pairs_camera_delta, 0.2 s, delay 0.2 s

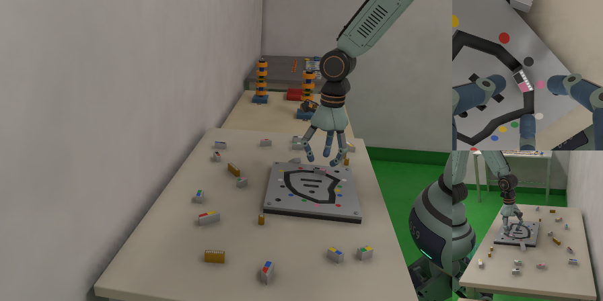R 264 17 997, -2 90 43, 100 -1 8, 48, tips 0 -33 146, 27 16 147, -27 16 147. Base. Camera 484, 0 -92 -40

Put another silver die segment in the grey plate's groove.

position x=-47 y=-27 z=+59 rotation rx=-2.1 ry=+5.6 rz=+1.2 grip=+8 thumb thumb_x=+0 thumb_y=-3 thumb_z=+0 index index_x=+4 index_y=+2 index_z=+0 middle middle_x=-4 middle_y=+3 middle_z=+0 | base forward=+0 left=+0 turn_left=+0.0
